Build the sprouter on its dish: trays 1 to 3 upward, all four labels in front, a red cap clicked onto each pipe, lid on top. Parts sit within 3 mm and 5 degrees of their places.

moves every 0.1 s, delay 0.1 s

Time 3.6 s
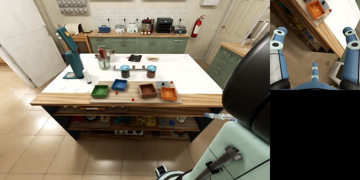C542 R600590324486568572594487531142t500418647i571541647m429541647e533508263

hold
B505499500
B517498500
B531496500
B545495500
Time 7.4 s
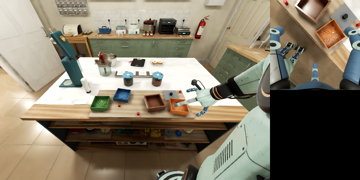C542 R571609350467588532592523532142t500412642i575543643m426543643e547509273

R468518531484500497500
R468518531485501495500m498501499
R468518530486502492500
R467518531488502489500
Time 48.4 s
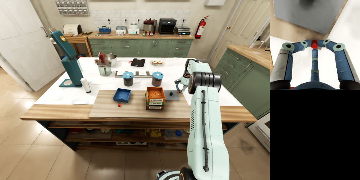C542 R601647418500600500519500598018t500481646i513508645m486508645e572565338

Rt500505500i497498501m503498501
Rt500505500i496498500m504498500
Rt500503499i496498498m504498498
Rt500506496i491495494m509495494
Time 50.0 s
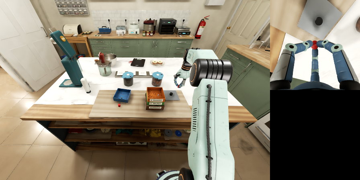C542 R587625410500600500496500600012t500485646i511507646m487508646e562544328

R456481476499487501500
R455485476499486501500
R454489474499486500500
R453492474500487500500
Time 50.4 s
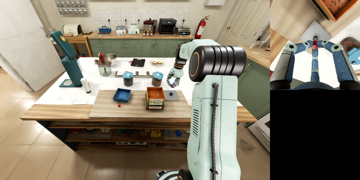C542 R565615398500600500473500596012t500485646i511507646m487508646e550528314

R455495475500487501500
R459498477499488501500
R468502482499491501500
R478503488499494500500
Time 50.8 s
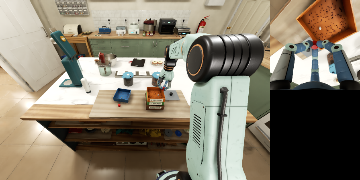C542 R546614388500600500456500590012t500485646i511507646m487508646e543521305

R489502494500496500500
hold
R500500500
hold
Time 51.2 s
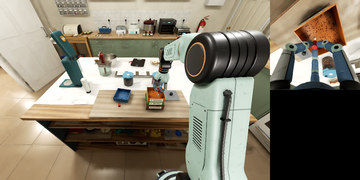C542 R542614385501600500451500587012t500485646i511507646m487508646e542521303

R500501501
R500509501
R499516501i488492492m513492492
R499516500
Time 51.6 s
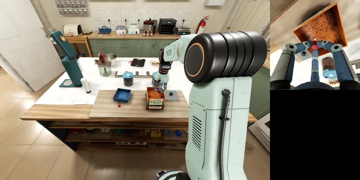C542 R542618386500600500451500587012t500485646i511507646m487507646e542522305

R500513500
R500511500
R500509500
R500506500
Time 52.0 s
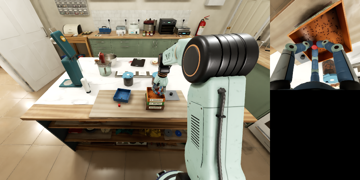C542 R542623386500600500451500587012t500485646i511506646m487507646e542523307

R500502500
hold
hold
R500501500t500513493i485490490m516490490
R500503500t500523486i474484479m527483479
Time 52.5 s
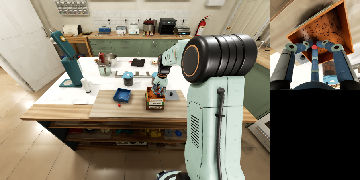C542 R542624386500600500451500587012t500485646i511506646m487507646e542523307

R500506500t500530480i466480469m535479469
R500508500m535479468
R500510500
R500513500
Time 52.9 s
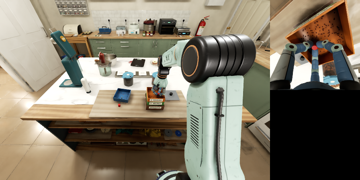C542 R542625386500600501451500587010t500486645i510506645m488507645e542523308

R500514501i466480469m534480469
R500515501
hold
hold
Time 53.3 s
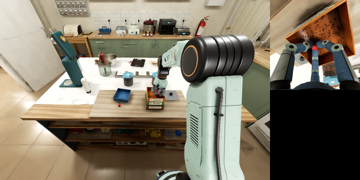C542 R542626386500600501451499587010t500486645i510506645m489507644e542523309

R500506500
R500500500
R500498500
R500497500
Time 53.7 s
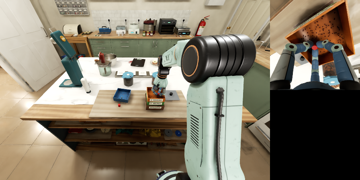C542 R542625386500600500451500587010t500487645i510506645m488507645e542523307

hold
R500498500
hold
hold
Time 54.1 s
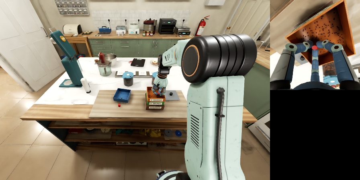C542 R542624386500600500451500587010t500486645i510506645m488508645e542523307

R500501500
R500503499t500522486i472484478m528483479
Rt500508496i490494494m510494494
Rt500499500i501500500m499500500
Rt500497500i503501500m498501500
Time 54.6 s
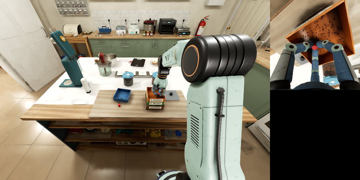C542 R542625385500600500451500587011t500486645i511507645m488508645e542523307

Rt500496500i504502500m497502500
hold
hold
Rt500498500i503502500m498501500
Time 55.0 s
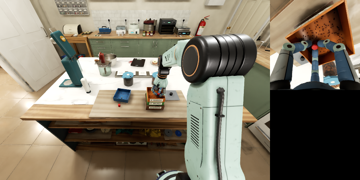C542 R542625385500600500451500587019t500482645i514508645m485510646e542523307

Rt500498501i503502501
Rt500498501i503502501m498501501
Rt500498501m498501501
hold
Ri501500500
R500498500
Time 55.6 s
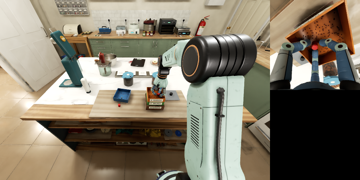C542 R542625385500600500451500587026t500479647i518511646m482511646e542523307

R500486500i501500500
R499472500
R496464500505496502500
R490464502510491503500
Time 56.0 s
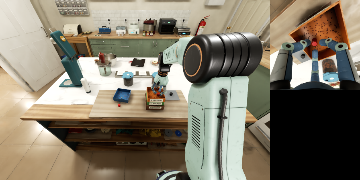C542 R542618385500600500451500587027t500478647i519511646m482511646e542521305

R478471504513489503500
R467482507514488502500
R458493510513487501500
R454503511512487500500
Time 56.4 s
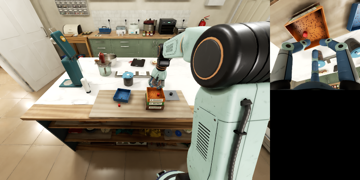C542 R530605388495598520437481575027t500478647i519511646m482511646e539515293

R452511512510486499500
R450516512508485498500t500494500i505503500m494503500
R450520513504485497500t500482500i515509500m484509500
R451522513500485496500t500471500i525515500m475514500
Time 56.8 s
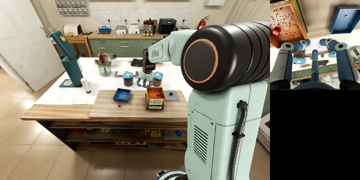C542 R511609393492595531424474559029t500477647i520511646m481512647e535517295

R452524513497485495500t500465500i531518500m469518500
R455524512494486494500t500462500i534519500m466519500
R458524512491486494500t500464497i532519497m467518497
R460524512489487494500t500477497i522513496m477513496
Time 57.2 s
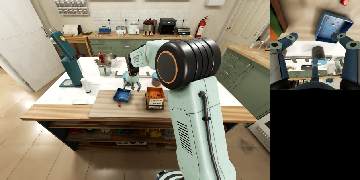C542 R490619398493597525411483541105t500438648i552530648m448530648e525526308

R464524511488488495500i512507497m488507497
R469523509488489496500t500496499
R477519507490491498500
R485515505493494499500t500499500
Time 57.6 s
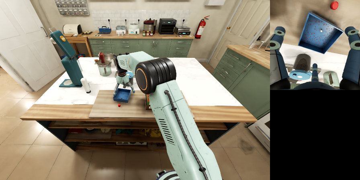C542 R474630402499600506403497526142t500415645i574543644m425543644e513546323

R493507503497497499500
Rt500501500
hold
hold
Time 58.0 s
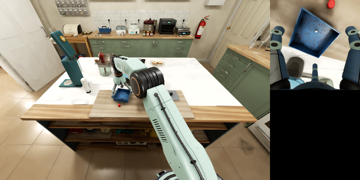C542 R470634403500600500402500520142t500414645i575543644m425543644e509555328

R501511500
R501520500t500505502i496497502m505497502
R501522500t500504502
R500518500t500504502m504498502
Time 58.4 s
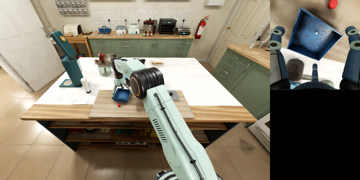C542 R470639403500600500402500520142t500415645i574543645m426543645e509556328

R500511500t500504502i495498503m505497503
Rt500508503i490494504m510494504
Rt500499500i497499501m503499501
Rt500502499i502501499m497502499
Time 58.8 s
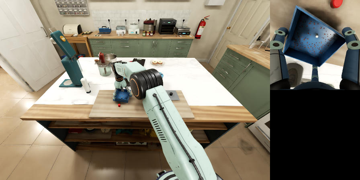C542 R470644403500600500402500520139t500423648i568538648m433538648e509557329

Rt500499499i499501500m501500500
Rt500505502i491496503m508496503
Rt500509503i485492504m516491504
Rt500510503i485492504m515492504
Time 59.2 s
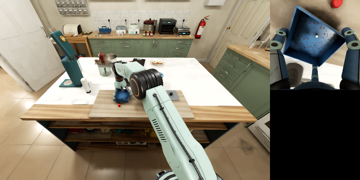C542 R470644403500600500402500520138t500423648i567538648m433538648e509557329

hold
hold
Ri486493504
Rt500508502
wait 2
R500491500500503500500
R501483500500506500500
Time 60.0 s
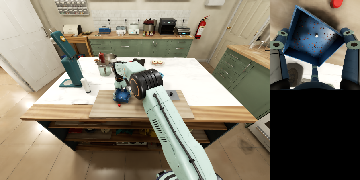C542 R470642403500600500402500522135t500425649i567537648m434537648e509557329

R502480500500511500500
R504481499500516500500
R505482499500518500500
R507483498500518500500
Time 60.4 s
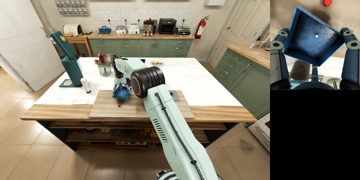C542 R472635403500600500408500539136t500425649i567537648m434537648e510554328

R508484498500518500500
R509484497500518500500
R509484497500518500500i485494504m514494504
R510485497500518500500
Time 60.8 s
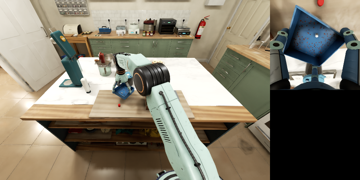C542 R475628402500600500422500563136t500425649i567537648m434537648e512550325

R511486497500518500500
R512487497500517500500
R513487496499517499500
R513488496499518499500
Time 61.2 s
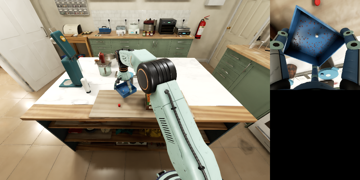C542 R480622401500600500442500581136t500425649i566538648m433537648e516544323

R513488497500518500500
R514489496500518500500
R515489496500518500500
R515490496500518500500
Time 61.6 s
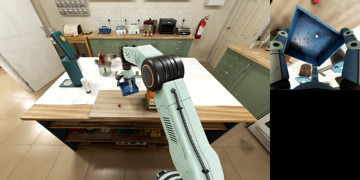C542 R487616399500600500470500595136t500425649i566538648m433537648e520538320

R515491496500517499500
R515492496500517499500
R515492496500518500500
R516492496500518500500
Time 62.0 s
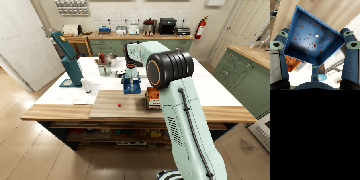C542 R493613398500600500494500600136t500425649i566538648m433537648e523535317

R516493495500518500500t500507502m516494504
R517494495500518499500
R517494495500518499500
R517495496500517500500
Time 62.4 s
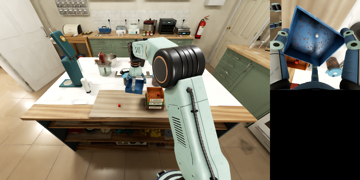C542 R500610396500600500521500598136t500425649i566538648m434538648e526531314

R517495496500517500500
R516496495500518500500
R517497495500518500500
R517497495500518499500
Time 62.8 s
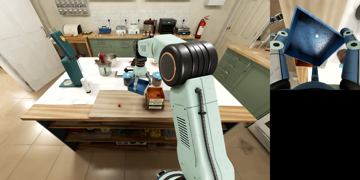C542 R509608393500600500550500587136t500425649i566538648m434538648e531527311

R517497495500518499500
R518498496500518500500
R517499495499518500500
R517499495500518500500
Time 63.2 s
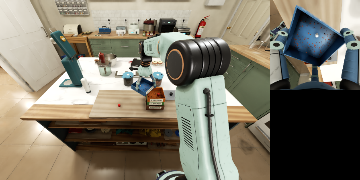C542 R515608392500600500570500572136t500425649i566538648m434538648e533525309

R517500495500518500500
R518500495500518500500
R518500495500518499500
R517500496500518499500
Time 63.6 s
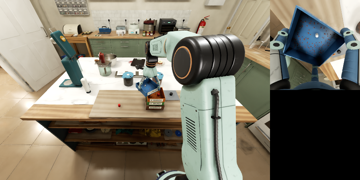C542 R524608389500600500588500547136t500425649i566538648m434538648e536522305

R517501496500517500500i484494504
R517501495500517500500
R517502495500518500500
R516502496500517500500
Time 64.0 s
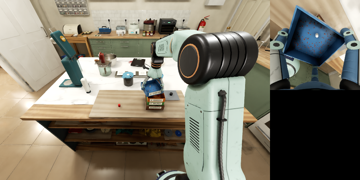C542 R532608387500600500598500521136t500425649i566538648m434538648e539521304

R513502496500514499500
R510501497500510499500
R507501498500507500500
R506501499500505500500
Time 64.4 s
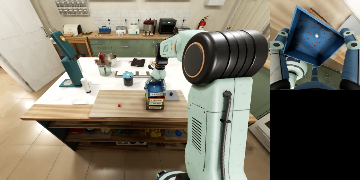C542 R536609386500600500600500505136t500425649i566538648m434538648e540520303

R505501499500505500500
R504500499500505500500
R503500499
hold
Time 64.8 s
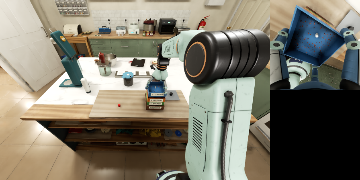C542 R538610386500600500600500498136t500425649i566538648m434538648e541520302

hold
hold
R499504499501501501500
R498508499
R499508499501501501500
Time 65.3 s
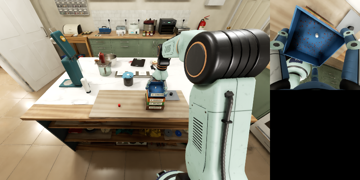C542 R538611385500600501600500498136t500425649i566538648m434538648e541520302

R499506500t500506501i483494504m516494504
R500505500
R500505500
R500503500
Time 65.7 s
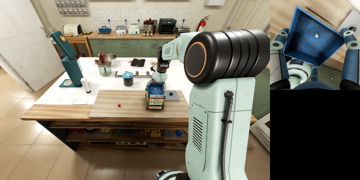C542 R538614385499600502600501497136t500425648i566538648m434538648e541520303

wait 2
R500501500t500503501i492497502m508497502
Rt500501500i500500501m500500501
Rt500498500i502501500m498501500
Rt500496500i503502499m497502499
Rt500491497i505503496m495504496
R500500500t500491496i507504495m493505495
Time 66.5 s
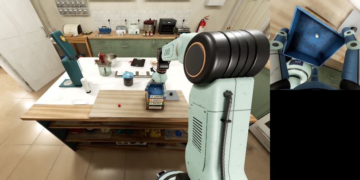C542 R538615385499600502600501497142t500421648i570540647m430540648e541520303

Rt500494497i505503497m495503497
Ri502502499m498501499
hold
hold
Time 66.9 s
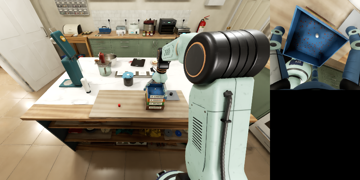C542 R538614385499600502600501497142t500414645i574543644m425543644e541520303

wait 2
R500486500
R498472500t500507502i496497503m505497503
R491466498501503502500t500516502i491494503m510494503
R481470496503506503500t500514501i491494502
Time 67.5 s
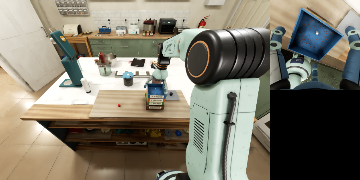C542 R537607385498600502600502496142t500418646i573542645m427542645e541519301

R466481494504508504500t500506500i489494500m511494500
R455497492504509504500t500506500i490494500m510495500
R449509491504510505500i490494500m509495499
R450516491504510505500t500505500i489494500m510494500
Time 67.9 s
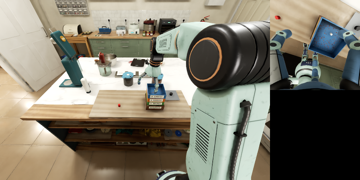C542 R521601383493599509598508484121t500431647i559534647m441534647e538516294

R452521491504509505500t500505500i490494500m510494500
R453525491504509505500t500506500i490494500m511494500
R454527492504509505500t500508500i489494500m510494500
R455529492504509505500t500509500i490494500m510494500
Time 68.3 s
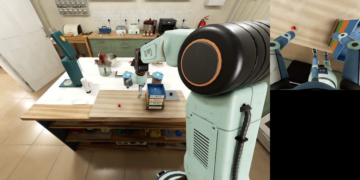C542 R499610379488598516594516471097t500438647i547527647m453527647e534516292

R458532492504509505500t500509500i490494500m510494500
R459534492504509506500t500509500i490494500m510494500
R463533493504509505500t500509500i490494500m510494500
R468531494504508504500t500509500i489494500m510494500
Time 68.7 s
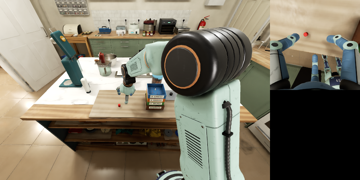C542 R478626375483596525587526458068t500451647i534519647m466519647e525519296

R476524496503506504500t500512500i489494500m511494500
R484517497502504503500t500512500i490495500m510494500
R493509498t500512500i495497500m505497500
Rt500513500i497498500m504498500
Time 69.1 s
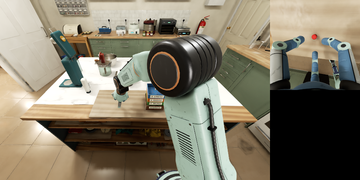C542 R471634374482594528583530453044t500463647i523513647m477513647e521522298

Rt500504499i498499499m502499499
Rt500503499i493496498m507496498
R500500501t500505500i499500500m501500500
R498502503497500498500t500505499i496498498m504498498
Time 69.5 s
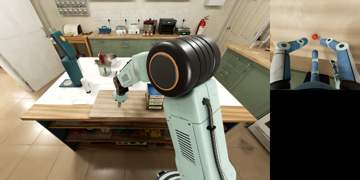C542 R471634374481594529583531453032t500471646i519511646m481511646e521522298

R497505504493500496500t500508498i493496497m508496497
R496508506491500494500t500501500i502501501m498501501
R495509508489500492500
R494510508488500492500
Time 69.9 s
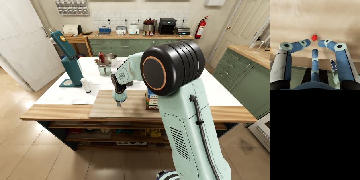C542 R470637376488598518585520450024t500477645i516510645m484510645e518525303

R494511508488500492500
R495511507490500494500
R497512505493500496500t500504500i498498500m502498500
R499514502497501498500t500502500i496498499m504498499
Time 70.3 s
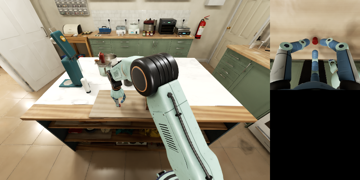C542 R468642379499600501586501449030t500477646i520512647m480512647e510538314

R500515500499501499500t500503500i498498500m503498500
R500509500t500503499i495497498m505497498
Rt500501500i500500501m500500501
R500500500t500503499i496498498m504498498
